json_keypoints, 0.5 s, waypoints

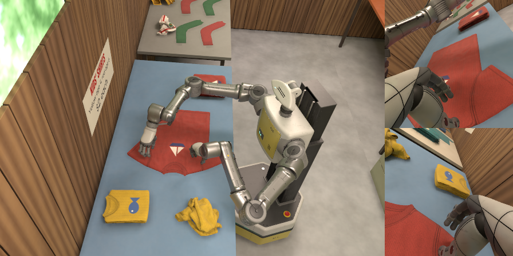R 768 -106 76, -1 0 -100, 67 75 -1, 40, tips 14 23 134, 25 79 135, 7 80 135, -11 82 131. L 526 30 100, 0 0 -100, -19 98 0, 39, tips 14 -24 133, 24 -79 135, 7 -80 135, -11 -82 131. Base. Camera 946 1076 1590, -22 -63 -74, -96 29 4
{"right": {"points": [768.2, -105.6, 195.9, 747.5, -128.4, 76.1, 787.6, -83.5, 75.7], "thumb": [14.1, 23.4, 133.6], "index": [25.1, 79.4, 135.4], "middle": [6.8, 80.2, 135.3], "ring": [-11.1, 82.2, 131.3]}, "left": {"points": [525.1, 29.5, 219.7, 520.0, 58.7, 99.7, 531.3, 0.7, 99.7], "thumb": [14.3, -24.1, 133.4], "index": [24.4, -79.2, 135.0], "middle": [6.8, -79.8, 135.1], "ring": [-11.0, -82.1, 131.3]}, "base": [0.0, 0.0, 0.000]}

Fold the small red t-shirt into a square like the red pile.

{"right": {"points": [778.2, -92.7, 168.5, 757.4, -117.3, 48.5, 798.9, -68.4, 48.4], "thumb": [13.5, 20.4, 133.8], "index": [24.5, 81.0, 135.4], "middle": [6.3, 81.5, 135.5], "ring": [-11.1, 82.1, 131.3]}, "left": {"points": [508.6, 6.2, 169.2, 508.8, 38.2, 49.2, 509.3, -25.8, 49.2], "thumb": [13.6, -20.9, 133.8], "index": [24.6, -81.6, 135.4], "middle": [6.3, -81.4, 135.5], "ring": [-11.1, -81.9, 131.2]}}
